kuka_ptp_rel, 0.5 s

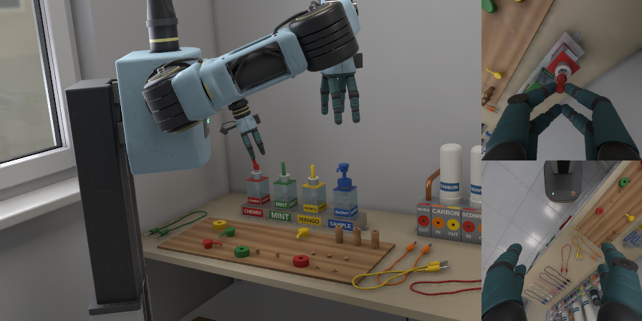R joints 109 21 -88 98 109 -97 -12, 411 -17 1257, 0 0 -100, 0 100 0, 112, tips 19 -66 131, 19 66 131, -19 66 131, -19 -66 131. L joints -22 56 51 67 65 -88 -135, 290 702 1019, 28 -5 -96, -2 100 -6, 6, tips 18 9 131, 19 -13 131, -19 -6 130, -19 5 130. Torso joints 857. Base. Camera 112 -1282 1482, 6 97 -24, 99 -8 -8

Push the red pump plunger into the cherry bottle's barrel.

R: PTP_REL {A1 0.00, A2 -0.04, A3 -0.01, A4 -0.05, A5 0.00, A6 -0.01, A7 -0.01}
L: PTP_REL {A1 0.57, A2 0.25, A3 -0.74, A4 -1.13, A5 0.05, A6 0.55, A7 -0.54}
L: GRIP(0.0)
L: SET_thumb({thumb_x 0.0, thumb_y 1.0, thumb_z 1.1})
L: SET_index({index_x 0.0, index_y 0.9, index_z -0.6})
